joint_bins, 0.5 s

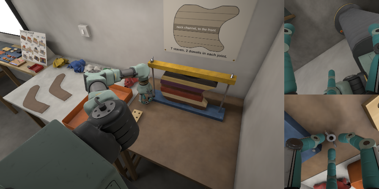R joints 72 22 113 79 79 85 18, 304 -639 37, 0 0 -100, 86 50 0, 32, tips 0 -24 147, 21 12 146, -21 12 147. L joints 129 40 -82 112 -100 137 -61, 340 177 532, 0 0 -100, 0 -100 0, 142, tips 0 82 147, 71 -41 147, -71 -41 147. Torso joints 475. Base. Camera -165 -105 787, 49 -52 -70, -80 -59 -11

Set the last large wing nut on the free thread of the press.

121 128 131 121 134 125 133 29 128 134 128 121 124 128 131 126 128 128 128 128 128 128 128 128 255 128 128 128 128 128 128 128 128 128 128 128 128 128
